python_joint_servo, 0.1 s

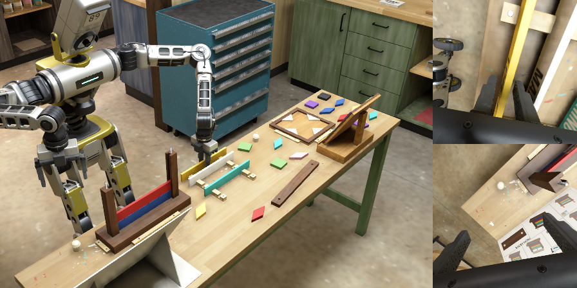R joints 132 62 -123 102 -71 91 -116, 420 -330 331, 0 0 -100, 49 87 0, 110. L joints 87 57 -124 100 80 -54 -44, 398 304 31, 0 0 -100, 100 -2 0, 26. Torso joints 458. Base. Camera 1506 -862 1225, -55 62 -56, 74 67 1
right.servo_j([2.300, 1.082, -2.146, 1.777, -1.242, 1.594, -2.030])
right.gripper.move(0.110)
left.servo_j([1.518, 0.988, -2.170, 1.751, 1.404, -0.945, -0.768])
left.gripper.move(0.026)
torso.move(0.458)
base.move(0.000, 0.000, 0.000)

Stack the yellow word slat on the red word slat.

left.servo_j([1.517, 0.988, -2.170, 1.750, 1.405, -0.946, -0.770])
left.gripper.move(0.000)
